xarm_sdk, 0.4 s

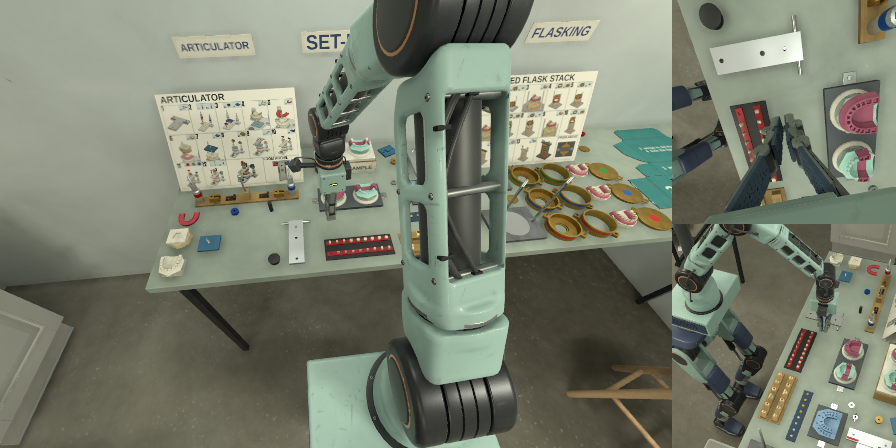R 491 88 88, 0 0 -100, 99 10 0, 6. Base. Camera -6 127 674, 61 -7 -79, -11 -99 0
arm.set_servo_cartesian([491.1, 87.9, 87.6, -179.9, 0.0, 95.8])
arm.set_gripper_position(37)
base.move(0.0, 0.0, 0.0)

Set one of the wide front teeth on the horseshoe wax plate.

arm.set_servo_cartesian([583.1, 70.5, 85.2, -180.3, 0.1, 102.3])
arm.set_gripper_position(46)
base.move(-0.2, -0.2, 0.0)
